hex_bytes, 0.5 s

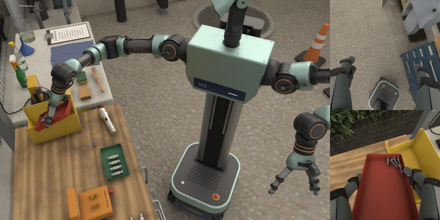R -509 891 792, -46 88 -15, -15 9 98, 91, tips 0 -57 146, 12 48 147, -12 54 147. L 427 855 422, -4 90 -44, -100 -8 -6, 126, tips 0 75 145, 12 -74 147, -12 -74 147. Camera 1948, 0 74 68, 100 1 0

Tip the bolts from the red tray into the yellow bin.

8A19B0819776650C3D658800800800800800800800800800800800800800800800000800800800800800800800800800
